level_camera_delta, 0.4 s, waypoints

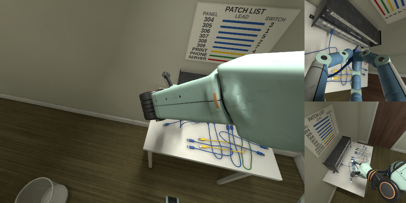R 154 419 375, 59 52 62, 81 -38 -45, 6, tips 0 -13 146, 4 2 142, -11 10 147. Base. Camera 758, 0 78 62, 100 0 0

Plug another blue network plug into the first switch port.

R472422494508459489494t500506498i500501500m506494496 B500500500
